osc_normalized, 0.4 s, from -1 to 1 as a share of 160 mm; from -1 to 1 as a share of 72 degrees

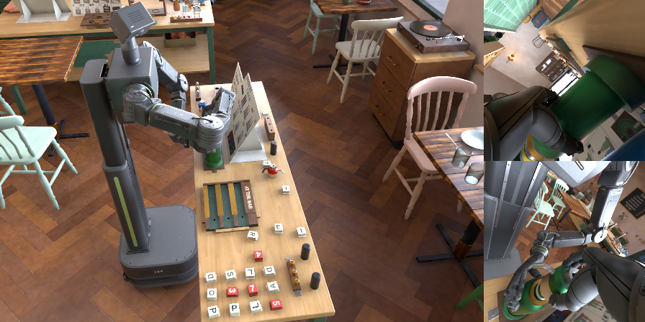R 349 -17 250, 0 1 -100, -58 82 0, 40, tips 13 11 104, 20 65 105, 5 64 105, -9 35 47, -18 35 42. L 350 -17 111, 100 -1 0, 1 100 0, 65, tips 12 -1 105, 18 -79 106, 3 -79 105, -10 -80 102, -24 -78 90. Base. Camera 308 -1495 1312, 9 74 -66, 99 -13 -1

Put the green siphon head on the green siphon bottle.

[0.004, -0.003, -0.100, 0.000, 0.000, 0.000, 0.37, 0.000, 0.000, 0.000, 0.000, 0.000, 0.000, 0.000, 0.000, 0.000, 0.000, 0.000, 0.000, 0.000, 0.000, 0.000, 0.000, 0.000, 0.000, 0.000, 0.000, 0.000, -0.26, 0.000, 0.000, 0.000, 0.000, 0.000, 0.000, 0.000, 0.000, 0.000, -0.008, 0.004, 0.005, 0.000, 0.000, 0.000, 0.000, 0.000, 0.000]
